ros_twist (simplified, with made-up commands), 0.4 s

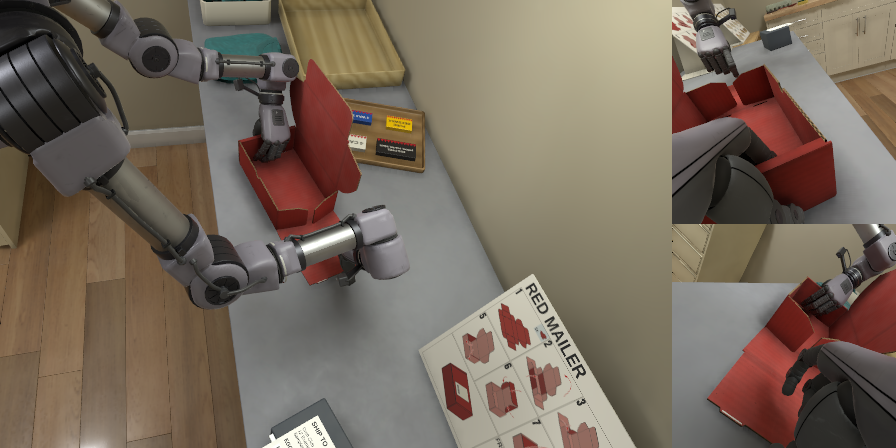R 456 -298 29, 0 5 -100, 10 99 5, 29, tips 16 16 108, 24 77 109, 5 44 74, -11 40 66, -27 38 60. L 462 86 19, -33 6 -94, 11 99 3, 4, tips 16 -32 124, 21 -51 125, 5 -51 123, -11 -51 118, -29 -50 110. Base. Camera 27 -720 986, 41 44 -80, 83 -55 12

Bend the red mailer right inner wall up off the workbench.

right_twist: {linear: {x: 0.001, y: 0.006, z: -0.052}, angular: {x: 0.00, y: 0.00, z: 0.00}}
right_gripper: {position: 0.029}
right_thumb: {thumb_x: 0.000, thumb_y: 0.000, thumb_z: 0.000}
right_index: {index_x: 0.000, index_y: 0.000, index_z: 0.000}
right_middle: {middle_x: 0.000, middle_y: 0.000, middle_z: 0.000}
right_ring: {ring_x: 0.000, ring_y: 0.000, ring_z: 0.000}
right_little: {little_x: 0.000, little_y: 0.000, little_z: 0.000}
left_twist: {linear: {x: 0.000, y: 0.000, z: 0.000}, angular: {x: 0.00, y: 0.00, z: 0.00}}
left_gripper: {position: 0.000}
left_thumb: {thumb_x: 0.000, thumb_y: 0.000, thumb_z: 0.000}
left_index: {index_x: 0.000, index_y: 0.000, index_z: 0.000}
left_middle: {middle_x: 0.000, middle_y: 0.000, middle_z: 0.000}
left_ring: {ring_x: 0.000, ring_y: 0.000, ring_z: 0.000}
left_little: {little_x: 0.000, little_y: 0.000, little_z: 0.000}
cmd_vel: {linear: {x: 0.000, y: 0.000}, angular: {z: 0.000}}
